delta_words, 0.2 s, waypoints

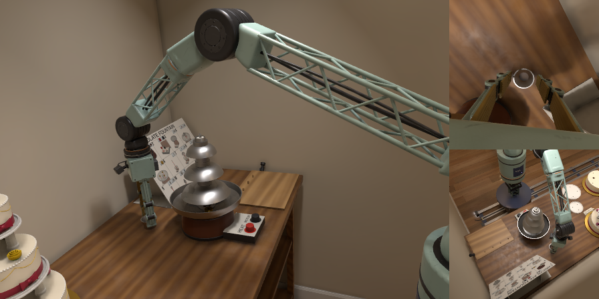R -325 618 1094, 0 100 0, -41 0 91, 74. Camera 665, -2 33 94, 100 7 0

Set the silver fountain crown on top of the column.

R down 1 tipaway 0
